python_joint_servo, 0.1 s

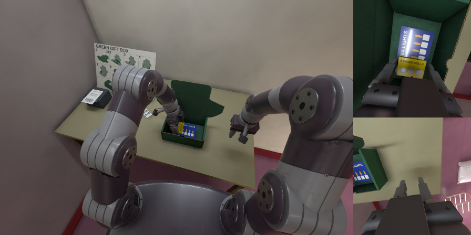R joints 7 3 20 119 0 33 2, 374 -227 142, 8 -1 -100, -14 -99 0, 34. L joints -14 31 20 94 24 35 -105, 451 38 54, -4 -24 -97, -99 15 0, 79. Torso joints 647. Base. Head 6 53. Camera 16 6 715, 60 6 -80, 10 -100 0
right.servo_j([0.118, 0.060, 0.355, 2.074, -0.007, 0.571, 0.031])
right.gripper.move(0.034)
left.servo_j([-0.240, 0.549, 0.356, 1.641, 0.425, 0.618, -1.828])
left.gripper.move(0.079)
torso.move(0.647)
base.move(0.000, 0.000, 0.000)
head.move(0.098, 0.921)

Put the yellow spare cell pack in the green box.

right.servo_j([0.118, 0.058, 0.356, 2.076, -0.006, 0.570, 0.030])
left.servo_j([-0.242, 0.498, 0.325, 1.656, 0.390, 0.680, -1.781])
